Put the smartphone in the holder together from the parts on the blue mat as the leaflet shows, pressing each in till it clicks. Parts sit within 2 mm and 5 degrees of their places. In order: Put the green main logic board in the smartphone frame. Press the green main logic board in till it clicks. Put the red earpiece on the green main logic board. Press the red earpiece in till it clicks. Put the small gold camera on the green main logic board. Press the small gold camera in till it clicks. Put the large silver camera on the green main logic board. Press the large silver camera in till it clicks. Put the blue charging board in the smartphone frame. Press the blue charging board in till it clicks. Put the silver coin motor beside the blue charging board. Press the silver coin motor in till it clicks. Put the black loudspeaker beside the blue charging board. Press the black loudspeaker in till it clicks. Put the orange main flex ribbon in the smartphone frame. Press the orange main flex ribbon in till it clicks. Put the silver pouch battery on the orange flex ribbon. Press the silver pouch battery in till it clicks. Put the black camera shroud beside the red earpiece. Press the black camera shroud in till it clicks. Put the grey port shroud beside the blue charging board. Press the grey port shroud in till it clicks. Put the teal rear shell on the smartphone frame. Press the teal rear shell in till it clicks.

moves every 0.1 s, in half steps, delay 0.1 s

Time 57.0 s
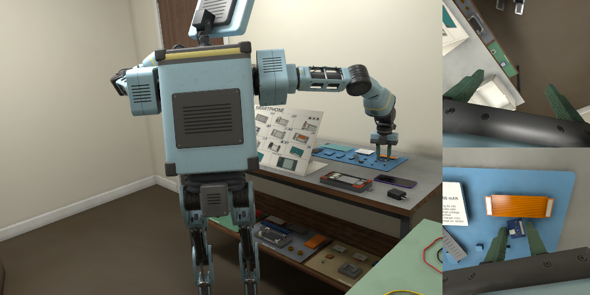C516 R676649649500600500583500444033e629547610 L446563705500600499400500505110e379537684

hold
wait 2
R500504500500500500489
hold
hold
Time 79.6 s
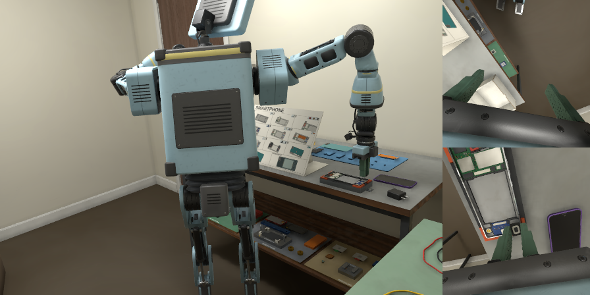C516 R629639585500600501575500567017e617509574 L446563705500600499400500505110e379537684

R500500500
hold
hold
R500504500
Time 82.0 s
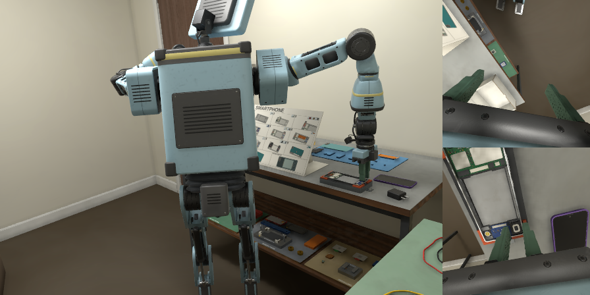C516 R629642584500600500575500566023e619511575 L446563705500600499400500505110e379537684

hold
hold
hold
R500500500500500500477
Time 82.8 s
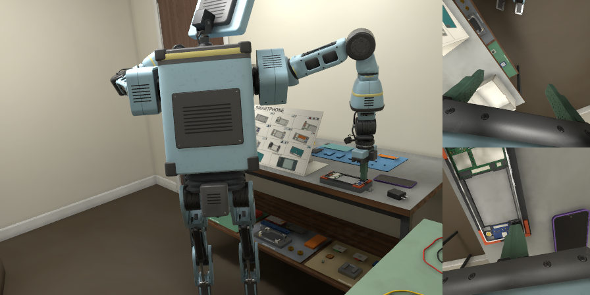C516 R628642584500600500575500566000e619511575 L446563705500600499400500505110e379537684

R500508500
R500512500
R500512500
hold
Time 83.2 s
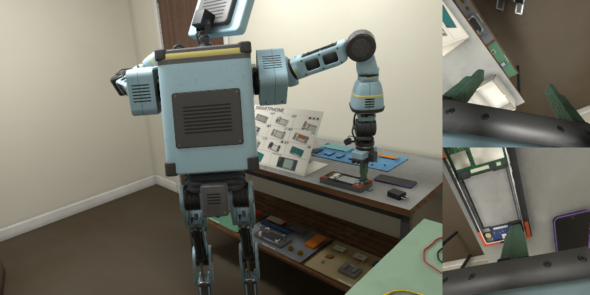C516 R628643584500600500575500566000e619513575 L446563705500600499400500505110e379537684

R500510500
hold
hold
R500494500
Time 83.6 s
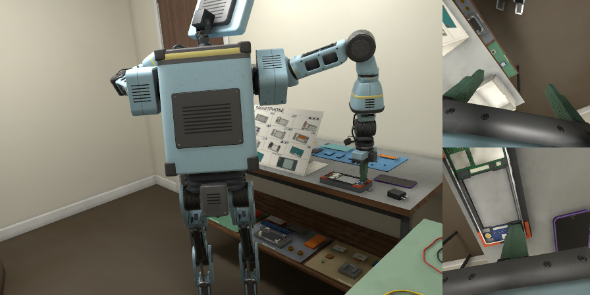C516 R628643584500600500575500566000e619513574 L446563705500600499400500505110e379537684

R504476504500500500540
R521466521500502500540
R535468545500508500540
R552478568501526501540
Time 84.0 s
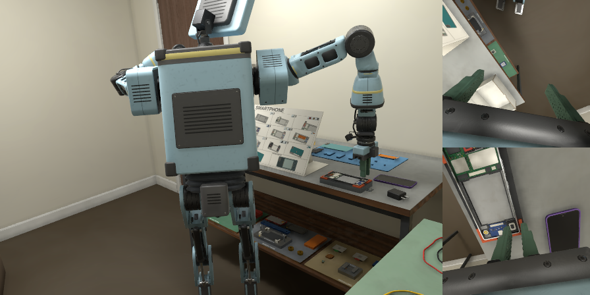C516 R632637589500600500577500564032e617508575 L446563705500600499400500505110e379537684

R564488584501544501540
R570494589500558500540
R570498589500568500540
R569500591500574500528
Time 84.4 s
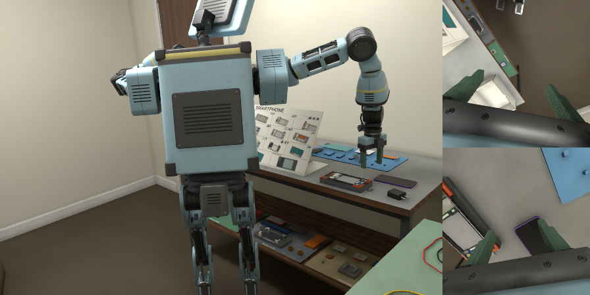C516 R647636608500600500596500528090e621513581 L446563705499600499400500505110e379537684

R570500589500574500500
R570500589501572501500
R570500589501572501500e519550541
R569500588500572500500e518558543
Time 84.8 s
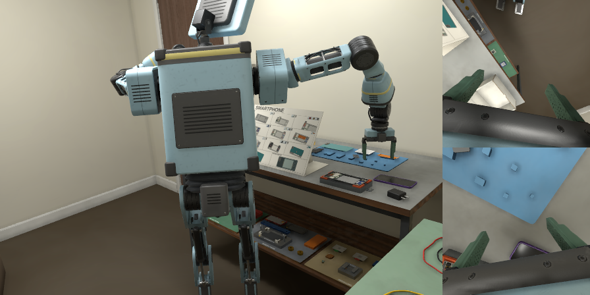C516 R662636627499600500596501474103e627523591 L446563705500600499400500505110e379537684

R569500588500572500500
R570502589501566499500
R570506587500558497500
R561514576499538499500
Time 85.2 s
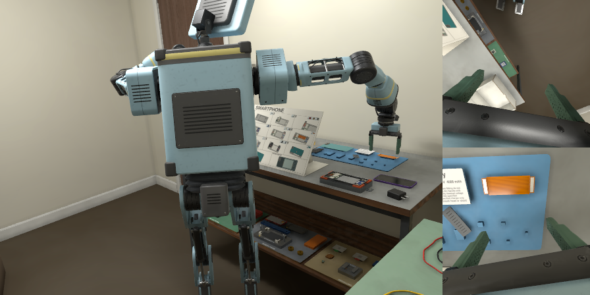C516 R677636646500600500572500431103e629539604 L446563705500600499400500505110e379537684

R550520561500520500500
R532522536
R514518515
hold
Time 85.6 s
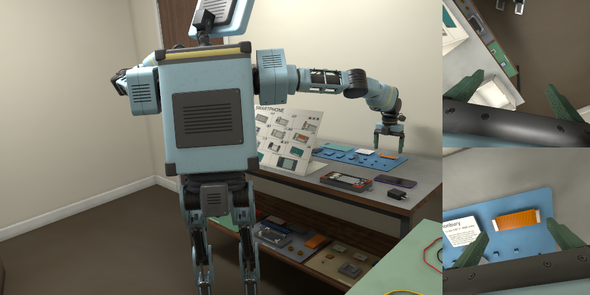C516 R684641655499600500565501424103e628552615 L446563705500600499400500505110e379537684

R503502500500500497500
hold
hold
R500512500
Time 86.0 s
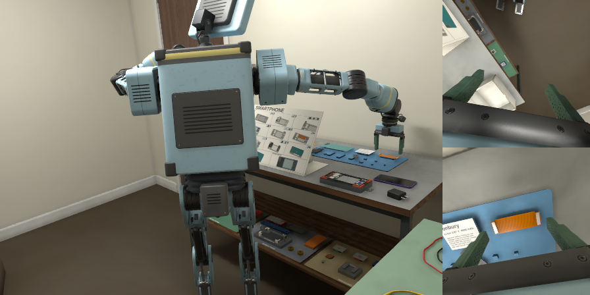C516 R684641655500600500565500424103e628552615 L446563705500600499400500505110e379537684

R500522500
R500526500
R501520501
R500514500
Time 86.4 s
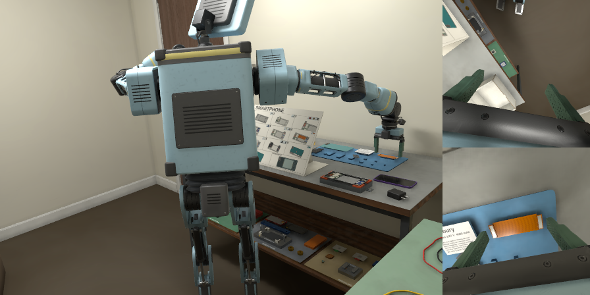C516 R684646655500600500565500424103e627556618 L446563705500600499400500505110e379537684

R500510500
hold
R500502500
hold
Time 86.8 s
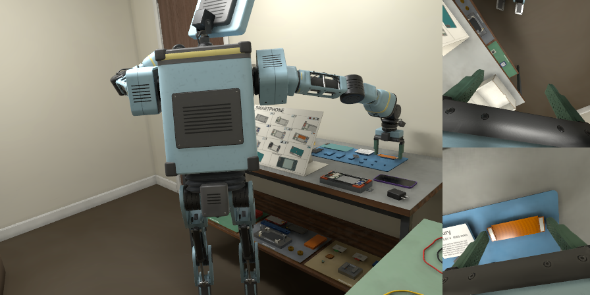C516 R684647655500600500565500424103e626557618 L446563705500600499400500505110e379537684

R500500500
R500500500500500500488
hold
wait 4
R500488500
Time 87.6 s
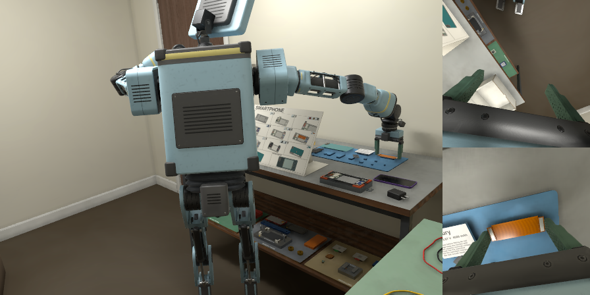C516 R684647655500600500566500424095e626557618 L446563705500600499400500505110e379537684

R499474499
R486460485
R468454469
R451460453
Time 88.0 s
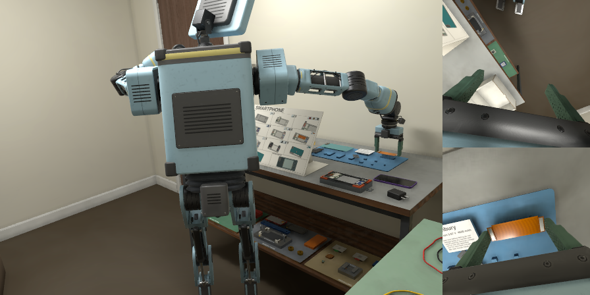C516 R682641653501600500566499424095e629546610 L446563705499600499400500505110e379537684

R434476441
R424488432
R416496423e488420444
R412500419e484430448
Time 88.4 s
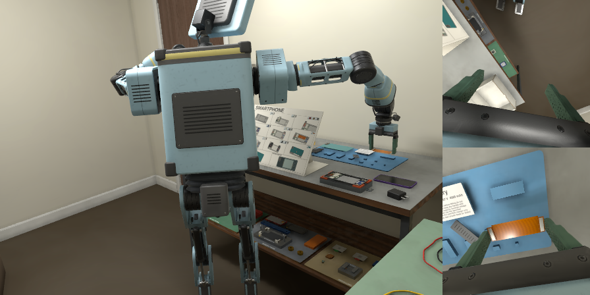C516 R668636640501600500566499424095e628528596 L446563705500600499400500505110e379537684

R410500417
R410500417499498501500
R412502419
R412502419
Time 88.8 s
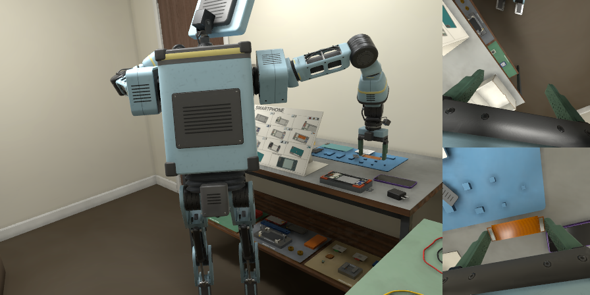C516 R649636622501600500566500425095e624514590 L446563705500600499400500505110e379537684

R412502419
R418502424e488462516
R434502439e492478503
R445502451e490494467
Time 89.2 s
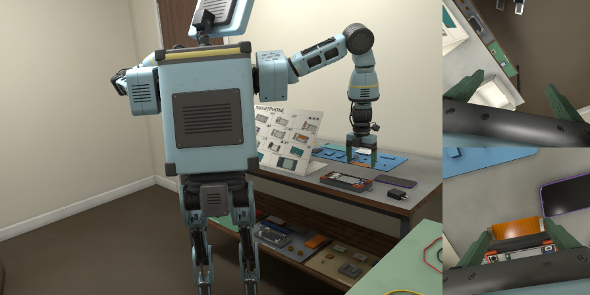C516 R631636605500600500566500425095e621506591 L446563705500600499400500505110e379537684

R449502455500498500500e486502437
R446506449e480510420
R443510444e475516414
R452514457499500501500e481520437
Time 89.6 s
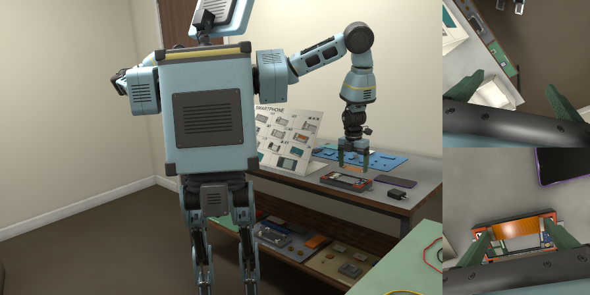C516 R619637595501600500566500425095e617507575 L446563705500600499400500505110e379537684

R473512479
R491510492
hold
hold
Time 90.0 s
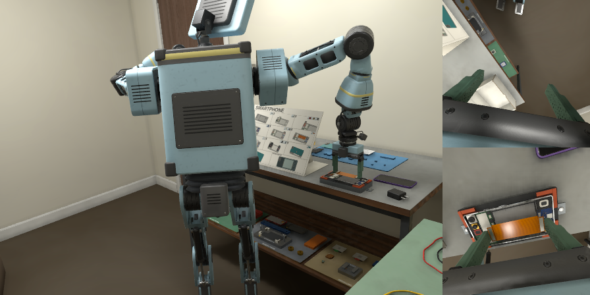C516 R614639590500600500566500425095e616510570 L446563705500600499400500505110e379537684

hold
hold
R500508500
R500516497
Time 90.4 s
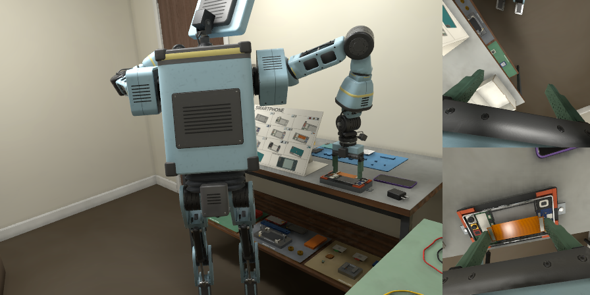C516 R614639590500600500566500425095e616510570 L446563705500600499400500505110e379537684

R501518499
R500514500
R500510500
R500506500
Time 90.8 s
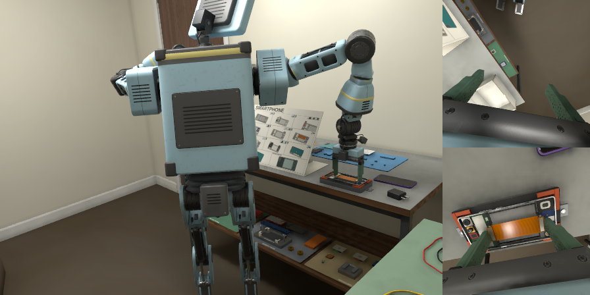C516 R614642590500600500566500425095e617514569 L446563705500600499400500505110e379537684

R500504500
hold
hold
R500500500500500500510
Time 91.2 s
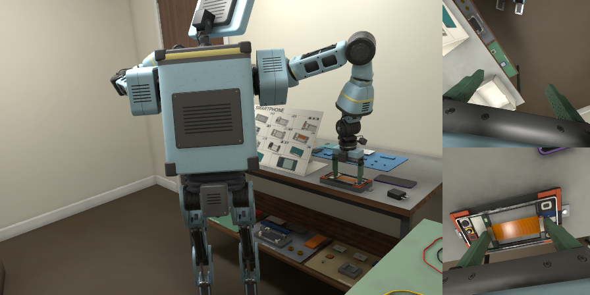C516 R614643590500600500567500425095e617514569 L446563705500600499400500505110e379537684

R500500500500500500506
hold
hold
hold
